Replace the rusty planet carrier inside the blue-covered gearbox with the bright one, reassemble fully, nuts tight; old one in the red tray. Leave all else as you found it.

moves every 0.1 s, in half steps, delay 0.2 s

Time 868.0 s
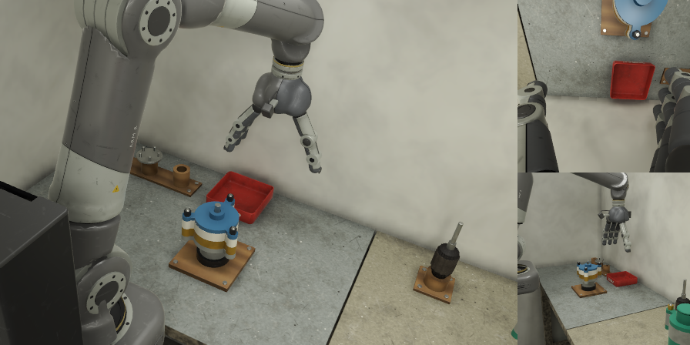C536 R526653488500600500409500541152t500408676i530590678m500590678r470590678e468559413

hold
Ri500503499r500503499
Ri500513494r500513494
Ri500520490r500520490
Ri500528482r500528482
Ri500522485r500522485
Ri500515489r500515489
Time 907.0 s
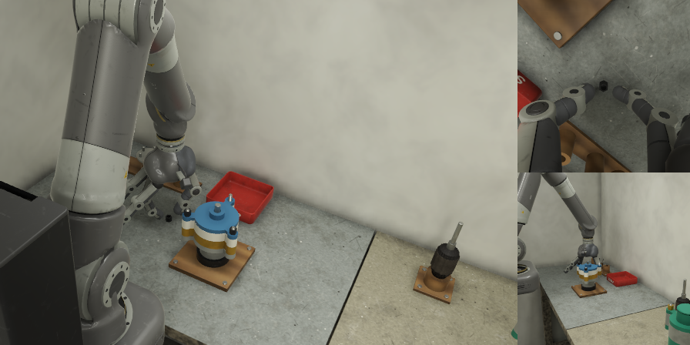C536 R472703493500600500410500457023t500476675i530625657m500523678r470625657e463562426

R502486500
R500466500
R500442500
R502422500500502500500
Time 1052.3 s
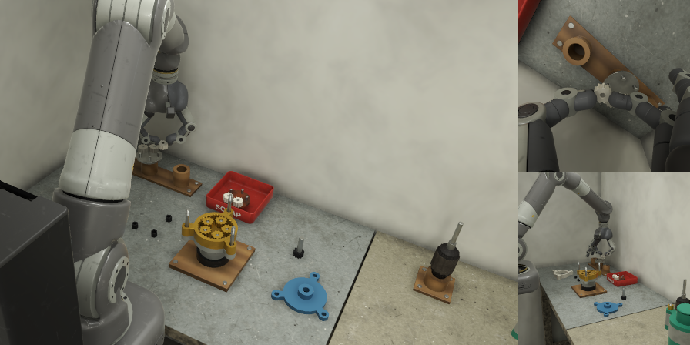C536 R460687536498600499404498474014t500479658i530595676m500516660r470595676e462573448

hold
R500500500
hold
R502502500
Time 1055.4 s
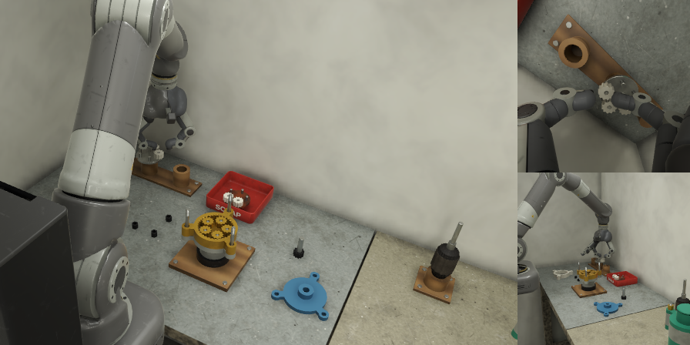C536 R462689534498600499404498471019t500478658i530625657m500520660r470625657e462574448

R598514442
R602514440
R602516440
R598518442500502498500
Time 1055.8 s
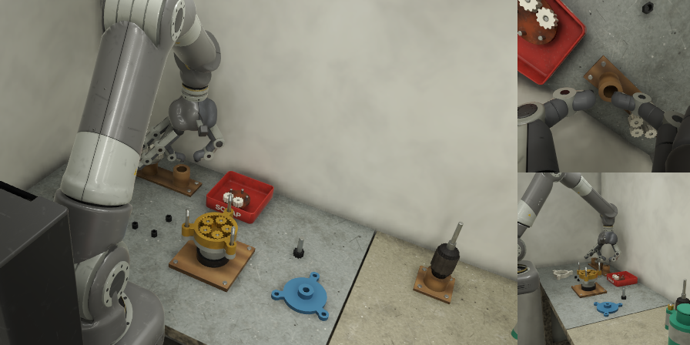C536 R482690523497600499404497471019t500478658i530625657m500520660r470625657e468570441

R583524452
R563530464
R535534480
R513530492
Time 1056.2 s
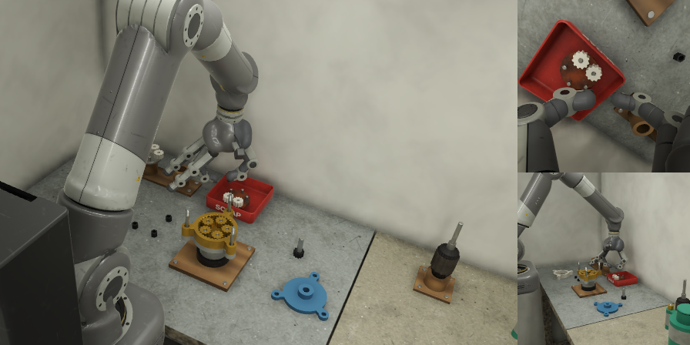C536 R502695511498600500404498472019t500478658i530625657m500520660r470625657e474569436

R502516498
hold
R500500500500500500500
hold
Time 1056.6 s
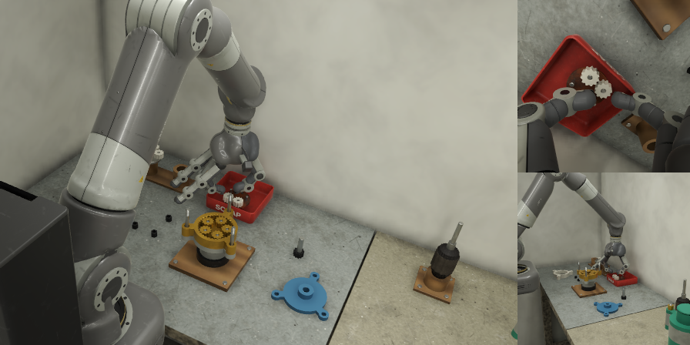C536 R505700509498600499404498472019t500478658i530625657m500520660r470625657e477570437

hold
R498506500
R498512500
R500514500
R500512500
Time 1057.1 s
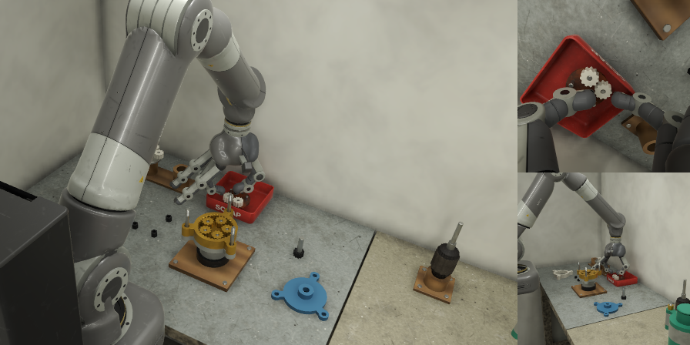C536 R505701509498600499404498472019t500478658i530625657m500520660r470625657e478571437

hold
hold
hold
Rt500505500m500495500
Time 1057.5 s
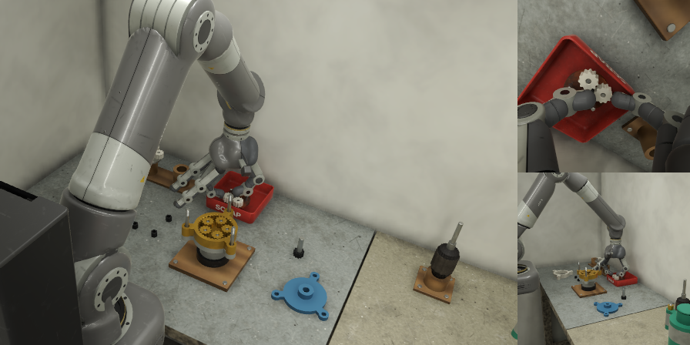C536 R505703509498600499404498472019t500478658i530625657m500520660r470625657e478571439

hold
Rt500505500m500495500
Rt500500499m500498498
Rt500501498i500498502m500495497r500496503
Rt500503497i500494505m500493495r500493506
